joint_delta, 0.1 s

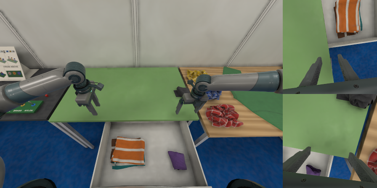R joints 94 53 -119 115 81 -66 59, 519 -306 859, 0 0 -100, 7 -100 0, 121. L joints 66 54 -68 128 80 -100 -18, 475 264 953, 1 0 -100, -100 -2 -1, 51. Torso joints 744. Base. Head 0 48. Camera 134 0 1467, 67 0 -75, 0 -100 0

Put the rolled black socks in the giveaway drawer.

R516495514459541485457503 L500500500499500500499500 B500500500
